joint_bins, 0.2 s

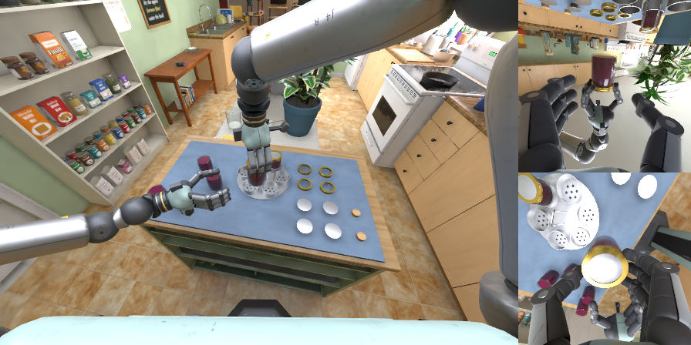R joints 135 -1 -129 92 -49 43 -16, 524 17 1158, 0 -1 -100, -95 -32 1, 60, tips 0 -39 145, 23 34 147, 0 39 147, -23 30 146. L joints 79 78 -122 125 24 21 -28, 471 131 1116, 44 -90 -2, 90 44 0, 84, tips 0 51 145, 23 -50 147, 0 -50 147, -23 -50 147. Torso joints 819. Base. Camera 134 4 1544, 67 0 -74, 1 -100 0

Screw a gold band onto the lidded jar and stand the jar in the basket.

137 127 121 126 135 138 71 91 128 128 128 128 128 128 128 128 128 128 128 128 126 99 134 122 134 105 133 171 128 128 128 128 128 128 128 128 128 128 128 128 128 128 128 128
